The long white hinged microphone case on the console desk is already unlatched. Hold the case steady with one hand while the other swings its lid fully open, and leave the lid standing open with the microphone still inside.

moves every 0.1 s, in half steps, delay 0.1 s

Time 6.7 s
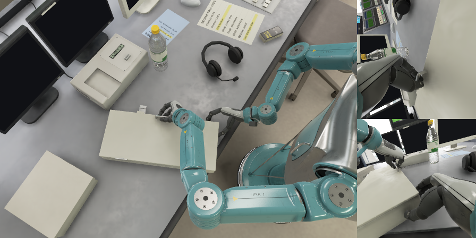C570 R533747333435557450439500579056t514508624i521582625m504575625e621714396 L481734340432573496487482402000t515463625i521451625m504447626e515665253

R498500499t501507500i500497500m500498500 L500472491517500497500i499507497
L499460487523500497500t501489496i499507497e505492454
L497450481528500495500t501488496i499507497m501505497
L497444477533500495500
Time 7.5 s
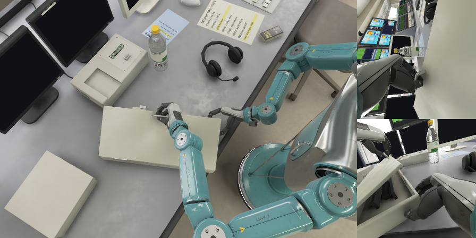C570 R533747333435557450439500579054t514509624i521581625m504574625e621714396 L480716334436573523487520403000t514461624i521452625m505449625e520665231

L493452453537500495500
L494458451535500496500t501491497i499506498m500504498
L494466455530498496500t502490497i499507498
L493476462523498497500t502489496
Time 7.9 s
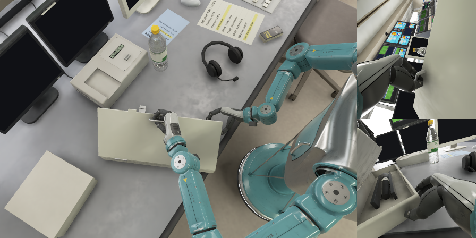C570 R533747333435557450439500579054t514509624i521581625m504574625e621714396 L479705325439567542488545412000t515461624i521452625m504448626e527669216

L493480466521500497500i499508497m500505498
L495484467521500497500
L495488467519500497500
L495490467519500497500
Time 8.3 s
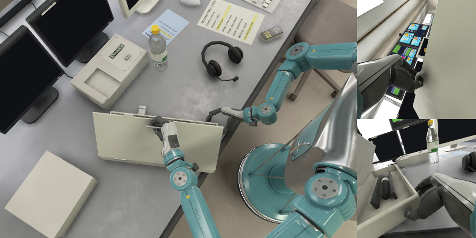C570 R533747333435557450439500579054t514509624i521581625m504574625e621714396 L478699318440560553490560421000t514461624i522453624m504449626e534674209

L493490466519500497500m501505497
Rt502506500 L492490459521500497500
L491490448528498495500e547560484
L489492438534498493500m500504498e557572486
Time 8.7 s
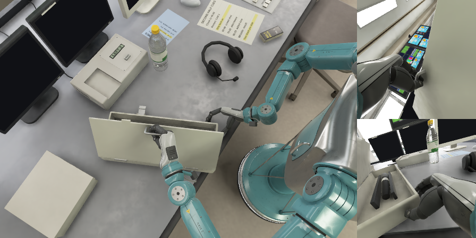C570 R533747333435557450439500579053t515510624i521581625m504574625e621714396 L477696311442553562490571430000t515461624i522453625m504449625e541681205

L488498431536498494500e556570492
L488504429537498495500e553564500
L488510429537496495500
L488514435534496493500
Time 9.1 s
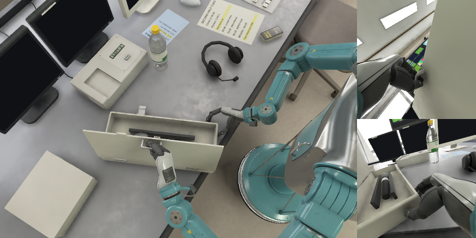C570 R533747333435557450439500579053t515510624i521581625m504574625e621714396 L475693296443535575493588453000t514461624i522453625m504449626e554697203

L488518444529498494500
L489518456524498496500
L492518465520498496500
L494516475515498496500
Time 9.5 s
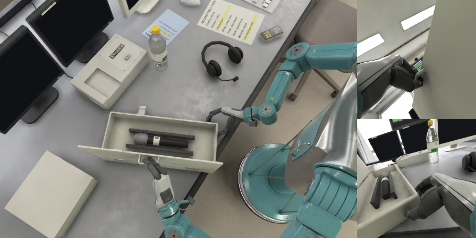C570 R533747333435557450439500579053t515510624i521581625m504574625e621714396 L474693285444523580496595470000t514461624i522453625m504449626e558703204

L495514482511498496500
L494512489507498499500
hold
Rt501506500i500496500m500497499
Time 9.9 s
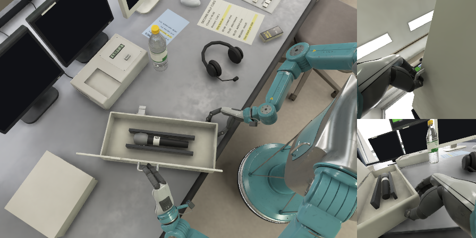C570 R533747333435557450439500579052t515510624i521581625m504574625e621714396 L473694281444517581497597478000t514461624i522453625m504449626e560705206

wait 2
R500500500t501503500i500499500m500499500 Lt501494498i499504498m500502499
R501500503t501500500i500501500m500501500 L496508498t500499500i500499500m500501500
R503500503t500499500i500502500m500502500 L495508496t500501500m500499500
R503500503t500498500i500503500m500503500 L496508494t500502500i500499501m500499500
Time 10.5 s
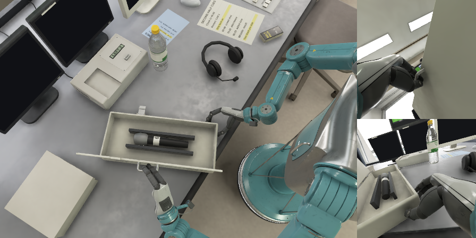C570 R533747334435557450439500579051t515510624i521580625m504573625e621714396 L473695281444516581496597478000t514461624i522452625m504448626e560706206

R505500504t500497500i500503500m500503500 L497506492t500503500i500499501m500499499
R506500507t500494500i500506500m500510500 L496504489t500503500i500499500m500499499
R509498513t500489500i500511500m500517500 L498502486501500498500t501509500i500488500m500490499
R513496519t500486500i500515500m500520500 L500500480t501514500i499480498m501487499
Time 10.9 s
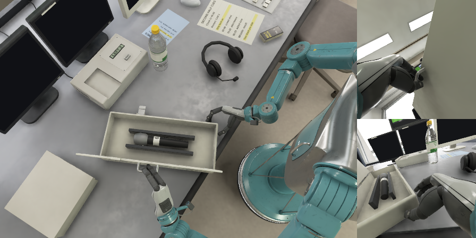C570 R534747335435557450439500580063t515506624i521586626m504581625e623713398 L473695280444516581497597478004t514464624i522448626m504443627e560705205

R520492533t500484498i500513500m500520500e520488533 L505494469498500499500t501518500i498475497m501483497
R523486550i500509499m500515500e527478547 L513486462496498500500i499485500m500487499
R523476570i500507499e539468559 L527472460493500501500t500506500i500494501m500494500
R521470584e547460565 L537460457490500502500t500500501
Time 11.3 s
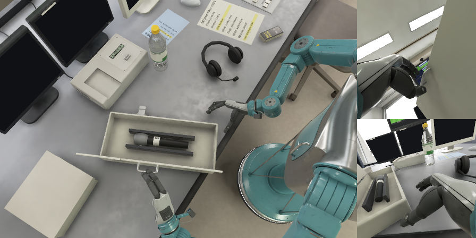C570 R538745342435557451439500580096t515490623i521601625m504603625e626711404 L474694274444518581497597477040t515481624i521425624m505426624e563703202

R518464592e548452564 L545452463488500501500
R513462587e546448558 L546452470487500501500i500501500
R507468571 L540460479490500502500t500499500
R503476552 L528472486493500501500
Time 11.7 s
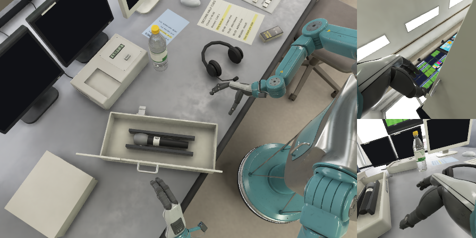C570 R542737362435557450439500580096t515488623i521606624m504606625e638699419 L484683265443525578497594467041t515481625i521425625m505425625e574692191

R501488527 L514484493
R500496509
hold
hold
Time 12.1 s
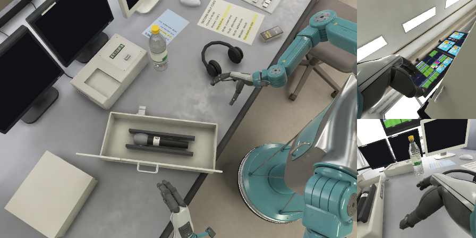C570 R543734367435557450439500579096t515488623i521606624m504606625e640697421 L487681264443527578496593465040t515481625i521426625m505425625e576691190

hold
hold
hold
hold
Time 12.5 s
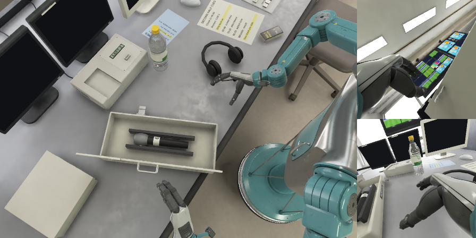C570 R542734367435557450439500580096t515488623i521606624m504606625e640697421 L487681264443527578496594465040t515481625i521426625m505425625e576691190

hold
hold
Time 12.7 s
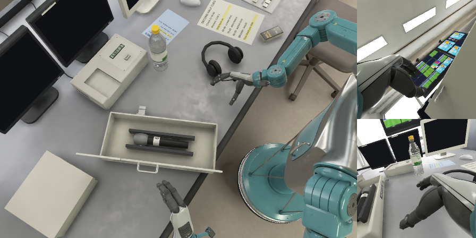C570 R542734367435557450439500580096t515488623i521606624m504606625e640697421 L487681264443527578496594465040t515481625i521426625m505425625e576691190

hold
hold
hold
hold
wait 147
done
